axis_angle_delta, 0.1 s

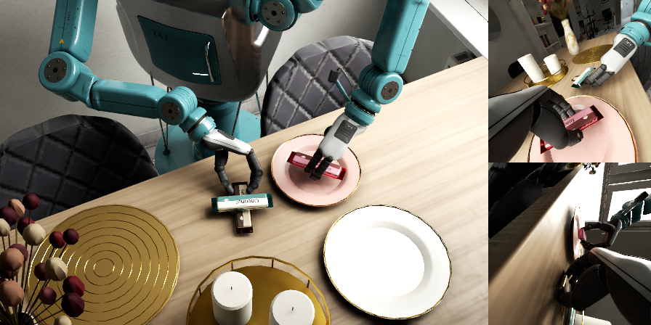R 438 275 18, 59 39 -70, -46 88 11, 26, tips 15 27 124, 21 68 125, 4 67 124. L 328 405 42, 2 -34 -94, -100 3 -3, 29, tips 15 -26 124, 21 -68 125, 4 -70 125. Camera 1037 537 984, -55 -23 -80, -39 92 0

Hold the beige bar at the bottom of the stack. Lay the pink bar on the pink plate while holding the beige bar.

right position: 0.0 0.0 -0.1; rotation: -0.99 -0.08 -0.10 0.1; gripper: 1.1; thumb: 0.2 1.4 -0.3; index: 0.0 -1.2 -0.3; middle: 0.0 -0.3 -0.1
left position: 0.0 0.0 -1.2; gripper: 1.3; thumb: 0.0 -0.8 -0.2; index: 0.0 0.6 -0.1; middle: 0.0 0.4 -0.1
